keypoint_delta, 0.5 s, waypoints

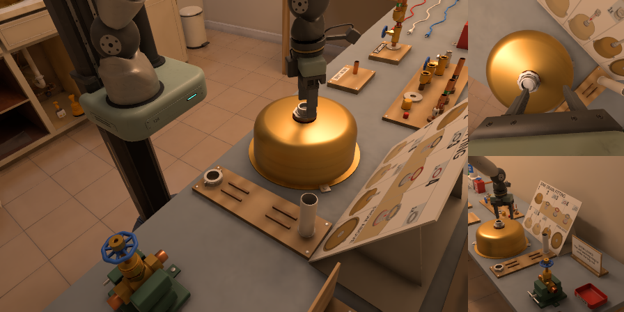R 129 406 617, 4 100 -3, 7 -3 -100, 69. Camera 584, -7 67 74, 100 10 0

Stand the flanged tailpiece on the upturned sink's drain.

R480501422463507440573489525
